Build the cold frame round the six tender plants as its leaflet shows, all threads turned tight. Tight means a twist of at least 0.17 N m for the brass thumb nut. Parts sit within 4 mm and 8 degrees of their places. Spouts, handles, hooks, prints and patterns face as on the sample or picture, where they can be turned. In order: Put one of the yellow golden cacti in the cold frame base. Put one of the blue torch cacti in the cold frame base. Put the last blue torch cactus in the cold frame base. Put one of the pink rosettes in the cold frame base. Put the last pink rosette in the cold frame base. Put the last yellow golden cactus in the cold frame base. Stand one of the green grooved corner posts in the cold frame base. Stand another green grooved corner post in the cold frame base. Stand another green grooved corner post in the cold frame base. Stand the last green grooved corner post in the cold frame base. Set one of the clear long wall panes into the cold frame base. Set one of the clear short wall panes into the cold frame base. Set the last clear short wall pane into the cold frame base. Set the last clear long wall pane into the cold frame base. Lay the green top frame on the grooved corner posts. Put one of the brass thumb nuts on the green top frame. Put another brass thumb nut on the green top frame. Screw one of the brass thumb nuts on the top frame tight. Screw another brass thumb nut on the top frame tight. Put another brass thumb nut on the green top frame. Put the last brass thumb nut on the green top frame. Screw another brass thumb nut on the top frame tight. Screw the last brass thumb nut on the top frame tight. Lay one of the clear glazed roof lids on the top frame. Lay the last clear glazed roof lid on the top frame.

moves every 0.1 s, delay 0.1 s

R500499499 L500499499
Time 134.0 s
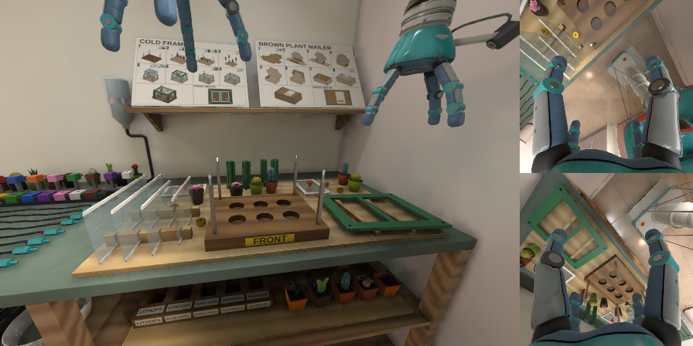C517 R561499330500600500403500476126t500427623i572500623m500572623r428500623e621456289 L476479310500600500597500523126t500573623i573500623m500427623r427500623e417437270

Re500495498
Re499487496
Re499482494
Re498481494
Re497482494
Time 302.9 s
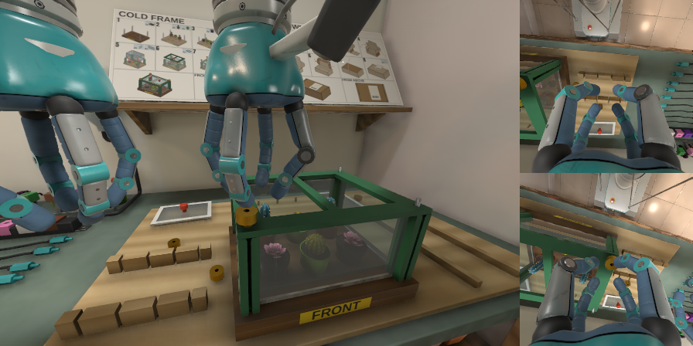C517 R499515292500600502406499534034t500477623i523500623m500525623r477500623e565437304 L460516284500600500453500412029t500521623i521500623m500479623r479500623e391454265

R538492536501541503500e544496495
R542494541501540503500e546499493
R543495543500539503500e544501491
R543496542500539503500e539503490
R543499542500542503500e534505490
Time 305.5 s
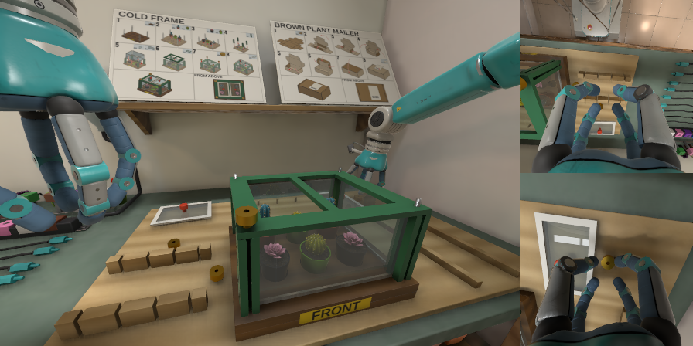C517 R580552380489599512589515457035t500476623i525500623m500524623r476500623e597472308 L460517284500600500453500412029t500521623i521500623m500479623r479500623e391454265

R500514502
R499517502
R500513502
R500507500
hold
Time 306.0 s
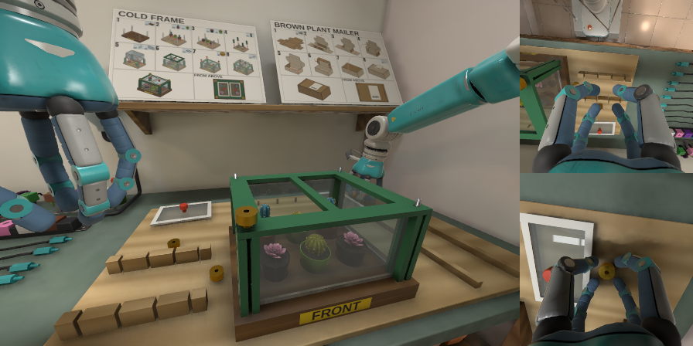C517 R580559381489599512589515458035t500476623i525500623m500524623r476500623e594478309 L460517284500600500453500412029t500521623i521500623m500479623r479500623e391454265

hold
hold
Rt500505500i495500500m500495500r505500500 L504498500500492500500t500504500i504500500m500496500r496500500
L508497500500483500500
Rt500505500m500494500 L511496501500472500500r496500500
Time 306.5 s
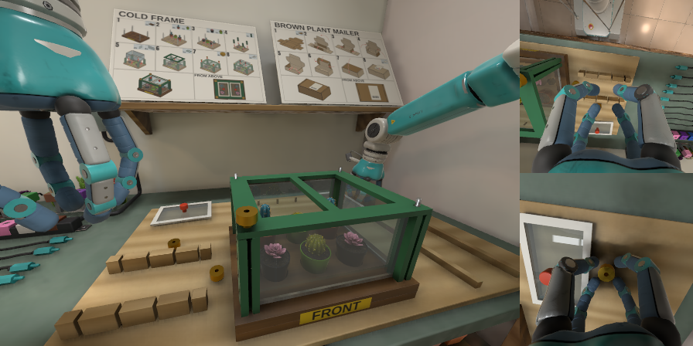C517 R580560381489599512589515458033t500477623i524500623m500523623r477500623e594478309 L461516284500600500457500410031t500522623i522500623m500478623r479500623e392454265

Rt500505500i495500500m500494500r505500500 L513496502500462500500
Rt500505500i495500500m500494500r505500500 L514496502500455501500e515490506
R500497499t500505500i495500500m500494500r505500500 L514496502500451501500e516488505
R500490496500497499500t500500499i495500500m500499499r505500500 L514496501500449500500e513488503
R500481492500491498500t500503499i497500499m500495498r503500499 L512496501501448500500
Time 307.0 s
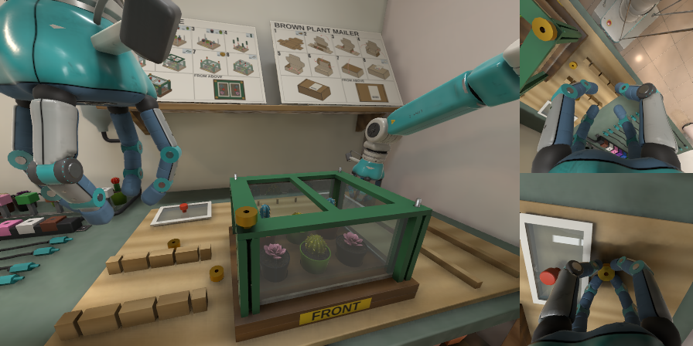C517 R580559381489599512590515458020t500484624i517500624m500517625r483500624e594478309 L468515286500600499535500406037t500525623i525500623m500475623r475500623e399449268

R495474486500478496500t500508496i491500495m500488494r509500495 L511496501501449500500
R488472480500464495500t500512494i486500492m500483491r515500491 L512496501500449500500
R479473477499455495500t500513493i484500491m500481490r517500490e507472493 L512496501500449500500
R472473475499451495500t500512494r516500491 L512496501501449500500
R468468471498449495500 L513496501501449500500e516486500
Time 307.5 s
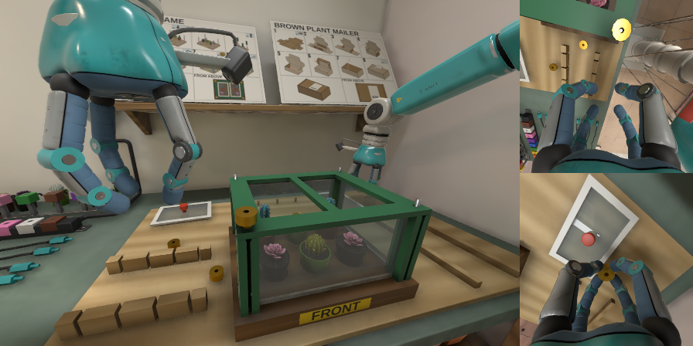C517 R575548373492599507600508506017t500485623i515500623m500516623r485500623e599465306 L474514287500600499594500465037t500525623i525500623m500475623r475500623e406444270

R466462468497449496500 L514496502500449500500e519486500
R464457467497451498500 L517495502500449500500
R464456467497452499500 L519495502500449500500
R466459468497451499500 L517495502500449501500
R469466470496450500500e493485498 L515496502500449501500
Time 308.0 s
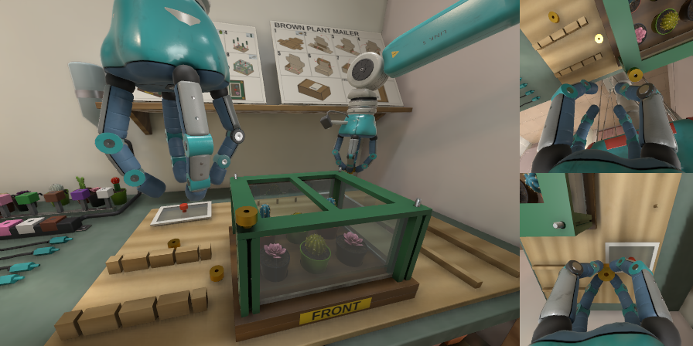C517 R555526355496600496547505588017t500485623i515500623m500515623r485500623e600452303 L483512289500600499577500564037t500525623i525500623m500475623r475500623e416437270

R474475474495451501500e491490500 L514496502501448500500
R479484478495454502500e492496502 L514496502501448500500
R486494483496462503500e495502503 L513498502500449500500
R492502489497472502500 L513499501500449500500
R497504494498484501500 L511501501500449501500
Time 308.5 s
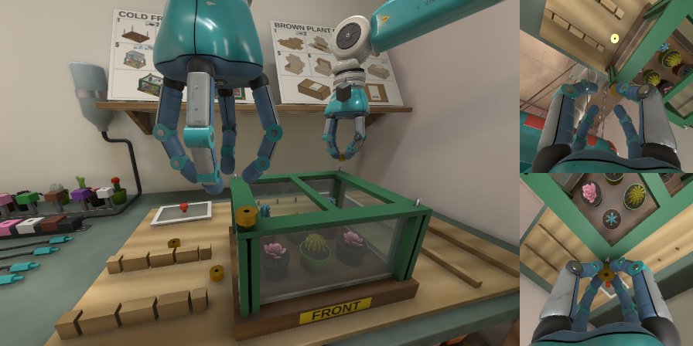C517 R544517343500599488468512594017t500485623i515500623m500515623r485500623e597447303 L491511290501600499493501600037t500525623i525500623m500475623r475500623e427430268

R498501497499494501500 L509502501501449501500e522487492
L508505501501450500500e521488492
R500499499500500500500 L507507500500453500500e520491493
L504508500500460500500e516494495
L502509500500469500500
